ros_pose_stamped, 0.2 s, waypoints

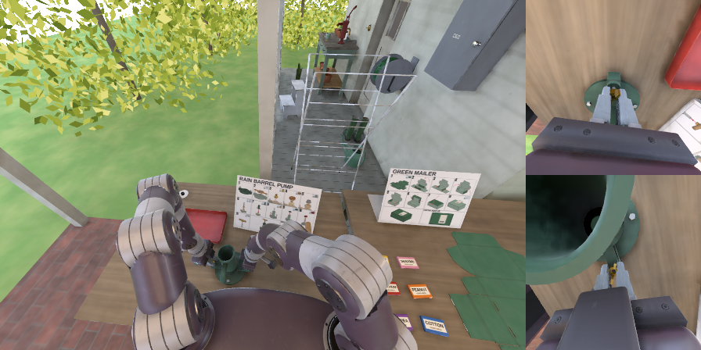R 315 105 66, 0 22 -97, 99 -14 -3, 15. L 316 266 65, 0 -23 -97, 99 -12 3, 15. Base. Camera 22 10 958, 69 6 -72, 9 -100 0
right_pose: {position: {x: 0.3153, y: 0.1047, z: 0.0661}, orientation: {x: -0.750, y: -0.652, z: -0.076, w: 0.084}}
right_gripper: {position: 0.0148}
left_pose: {position: {x: 0.3160, y: 0.2659, z: 0.0655}, orientation: {x: 0.745, y: 0.657, z: -0.076, w: 0.084}}
left_gripper: {position: 0.0148}
base: {forward: 0.0000, left: 0.0000, turn_left: 0.000}

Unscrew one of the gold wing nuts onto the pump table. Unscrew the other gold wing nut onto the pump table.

right_pose: {position: {x: 0.3149, y: 0.0882, z: 0.0798}, orientation: {x: -0.750, y: -0.652, z: -0.076, w: 0.084}}
right_gripper: {position: 0.0000}
left_pose: {position: {x: 0.3056, y: 0.2816, z: 0.0804}, orientation: {x: 0.749, y: 0.653, z: -0.075, w: 0.085}}
left_gripper: {position: 0.0000}
base: {forward: 0.0005, left: -0.0003, turn_left: 0.000}
